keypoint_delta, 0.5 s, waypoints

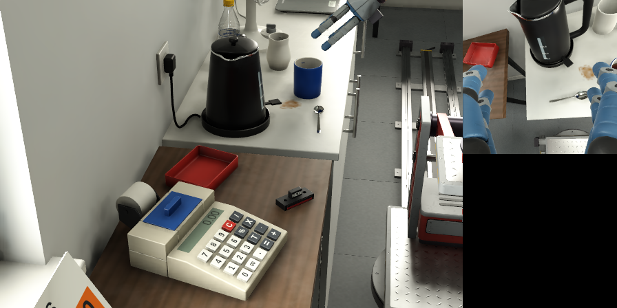R 217 716 1753, -74 68 1, 23 24 94, 126, tips 18 -74 147, 18 74 147, -18 74 147, -18 -74 147. Camera 943, -1 51 86, 100 2 0

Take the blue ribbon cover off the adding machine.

R483503476503504513497497488t500511500i500490500m500490500r500510500
